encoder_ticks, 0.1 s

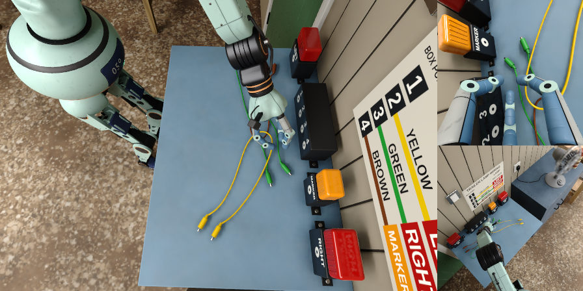R joints 10 44 97 -104 21 -52, 623 -203 58, 50 -45 -74, -59 45 -67, 26, tips 0 -21 147, 18 10 147, -18 10 147. Torso joints 285. Base. Camera 515 -482 628, -8 38 -92, 98 20 0
2160,2545,3157,860,2281,1454,26,0,-21,147,18,10,147,-18,10,147,285,0,0,2048

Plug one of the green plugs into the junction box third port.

2137,2572,3158,785,2379,1598,25,0,-21,147,18,11,147,-18,10,147,285,0,0,2048
